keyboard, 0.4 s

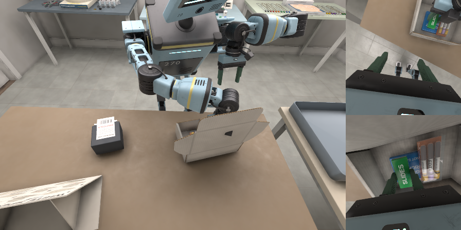R 212 610 419, 0 100 0, -97 0 -24, 35. L 276 465 621, 6 97 -25, -97 0 -24, 80. Base. Camera 667, 2 76 65, 100 -3 0

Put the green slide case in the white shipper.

R> d1 f21 z15
